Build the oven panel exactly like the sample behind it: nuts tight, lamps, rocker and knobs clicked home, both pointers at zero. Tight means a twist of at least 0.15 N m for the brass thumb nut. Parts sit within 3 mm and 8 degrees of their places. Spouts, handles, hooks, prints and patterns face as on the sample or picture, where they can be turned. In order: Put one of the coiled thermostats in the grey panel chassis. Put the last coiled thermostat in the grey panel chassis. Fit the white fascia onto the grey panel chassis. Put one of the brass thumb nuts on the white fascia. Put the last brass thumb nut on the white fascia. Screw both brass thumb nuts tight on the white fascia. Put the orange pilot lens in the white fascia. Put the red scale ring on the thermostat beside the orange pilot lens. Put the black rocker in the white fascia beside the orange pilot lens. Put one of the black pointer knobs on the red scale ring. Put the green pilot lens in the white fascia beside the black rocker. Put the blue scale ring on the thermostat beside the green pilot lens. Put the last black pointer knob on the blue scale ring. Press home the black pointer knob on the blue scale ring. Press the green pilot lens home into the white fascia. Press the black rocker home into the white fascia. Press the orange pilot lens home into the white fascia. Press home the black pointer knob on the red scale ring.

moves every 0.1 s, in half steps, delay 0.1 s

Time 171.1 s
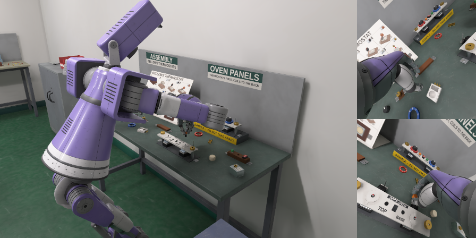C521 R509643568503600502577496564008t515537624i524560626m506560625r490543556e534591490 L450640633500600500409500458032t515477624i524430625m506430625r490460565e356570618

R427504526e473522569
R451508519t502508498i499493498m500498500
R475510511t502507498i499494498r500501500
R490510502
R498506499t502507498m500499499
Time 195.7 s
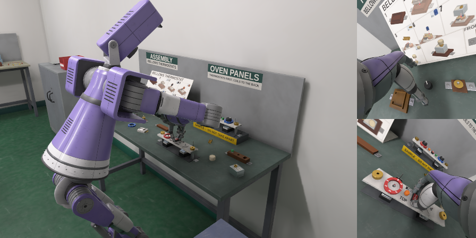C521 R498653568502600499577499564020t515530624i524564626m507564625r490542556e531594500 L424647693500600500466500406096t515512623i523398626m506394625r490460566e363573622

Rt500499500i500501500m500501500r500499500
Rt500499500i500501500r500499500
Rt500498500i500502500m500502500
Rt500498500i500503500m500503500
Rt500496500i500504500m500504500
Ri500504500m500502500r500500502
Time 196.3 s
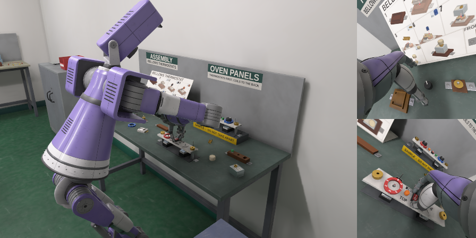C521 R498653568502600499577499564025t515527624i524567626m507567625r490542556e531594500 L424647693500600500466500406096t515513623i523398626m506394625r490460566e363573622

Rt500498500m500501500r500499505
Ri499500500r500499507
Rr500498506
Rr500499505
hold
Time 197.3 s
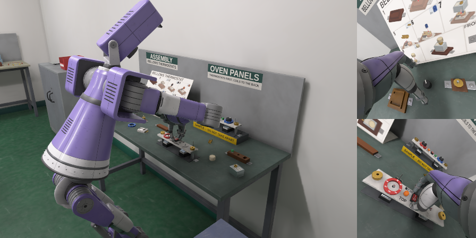C521 R498651568502600499577499564031t515524624i523569626m507569625r490540566e531593500 L424650693500600500466500406093t515509624i524403627m506399625r490460566e364574623

R589476479 L502538501i500506499m500512500
R604488475e522464418 L500520500i500510500m500512500
R608498475501500503500e515466419 L500506500t500497498i500511500m500512500
R611500474e509470423 Lt500492500i500511500m500511500
R607500472e502476433 Lt500488500i500509500m500505500
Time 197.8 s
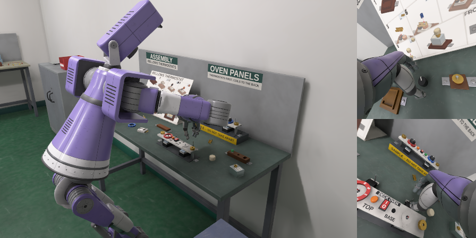C521 R519647564501600499577500564031t515524624i523569626m507569625r490540566e537585483 L424659693500600500466500406064t515496624i524416626m506418625r490460566e368575624

R609500473e501480441 Lt500488500i500505500m500504500
R608498475e498482451 Lt500499500
R608500475e499484460 Lt500496499i500504499m500505499r500500498
R610498476502500501500e497484468 Lt500497500i500501500m500501500r501500500
R604504475e498488479 Lt500496500i500502500m500501500
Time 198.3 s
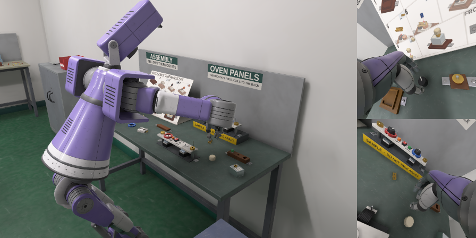C521 R548646558501600499577500564031t515524624i523569626m507569625r490540566e537580469 L424658693501600500466500406045t515486624i524425626m506426625r490460566e368575624

R596516478 Lt501492499i499504499m500502499r500499499
R579536481 Lt500499500i500501500m500499500r500499500
R544542490 Li500498500
R518538495 Lr500500501
R503526499 Li500498500
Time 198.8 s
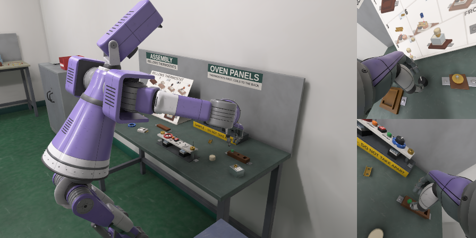C521 R569652553500600500576501564030t515524624i523569626m507569625r490540566e537580467 L425659693500600500466500406038t515480624i524427625m506427625r490459565e368575624

hold
R499504502
hold
hold
hold
L501506498
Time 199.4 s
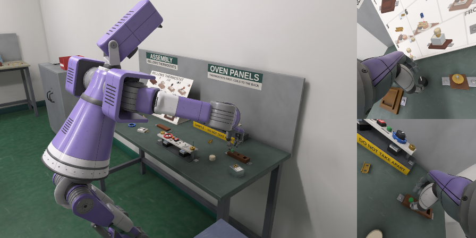C521 R570656553500600500577500564030t515524624i523569626m507569625r490540566e537582467 L424659693500600500466500406040t515481624i524426625m506426625r490459566e368575624

L501512498499500502500
L501522498
L501526498
L501524498
L500514500
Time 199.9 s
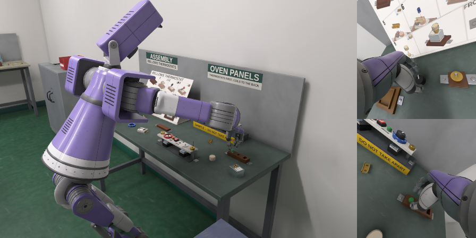C521 R569656553500600500576500564030t515524624i523569626m507569625r490540566e537582467 L425663692500600499466499406040t515481624i524426625m506426625r490459566e369577625

hold
L500504500
L500502500
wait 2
Lt500494500i500505500m500505500
Lt500489500i500511500m500511500
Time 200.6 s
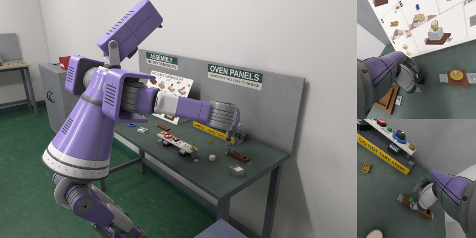C521 R569656553500600500576500564030t515524624i523569626m507569625r490540566e537582467 L425664693500600500466500406040t515481624i524426625m506426625r490459566e370577625

Lt500497500i500501500m500501500
Lt501491498i499504499m500504499r500500498
Lt500499500i500502500m500501500r500501500
Lt501492498i500507499m500507499r500500499
Lt501486496i499510498m500509497r500500497
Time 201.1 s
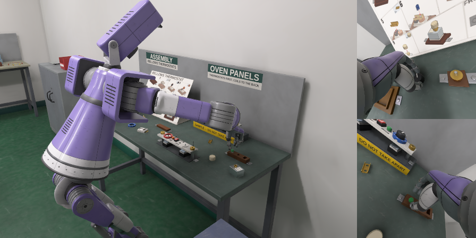C521 R569656553500600500576500564030t515524624i523569626m507569625r490540566e537582467 L425664693500600500466500406025t515472624i523432625m506432625r490459565e370577625

Lt502481494i499510497m500509496
L500496500m499508497r500500497
L500488500t501482495r500500497
L501466498
L503440495r500500497
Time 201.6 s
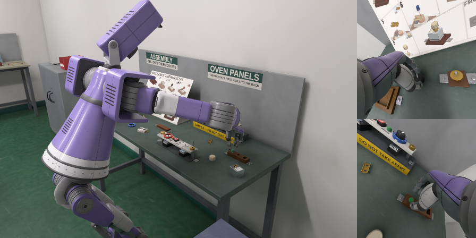C521 R569656553500600500576500564030t515524624i523569626m507569625r490540566e537582467 L425663693500600500466499406022t515472624i524434625m506435625r490459561e370577625

L511424481500502500500
L523420455500504500500t502482495r500499497
L536436431500508500500
L547462414500510500500
L553486405500510500500r500499499
